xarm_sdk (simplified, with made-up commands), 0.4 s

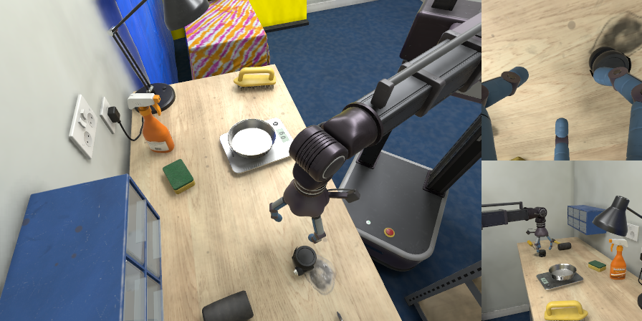R 677 -258 87, 1 -1 -100, 100 -3 1, 83, tips 0 -51 147, 42 24 146, -43 25 147. Camera 958 -187 693, -47 -38 -80, -54 84 -8
arm.set_servo_cartesian([676.7, -258.4, 86.5, 179.2, 0.7, 88.1])
arm.set_gripper_position(498)
arm.move_thumb(0.0, -50.5, 146.7)
arm.move_index(42.3, 24.4, 146.4)
arm.move_middle(-42.7, 24.8, 146.6)

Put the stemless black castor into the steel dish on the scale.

arm.set_servo_cartesian([733.3, -214.5, 86.6, 178.3, 0.1, 89.2])
arm.set_gripper_position(503)
arm.move_thumb(0.0, -50.0, 146.7)
arm.move_index(43.0, 24.6, 146.4)
arm.move_middle(-43.4, 24.9, 146.6)
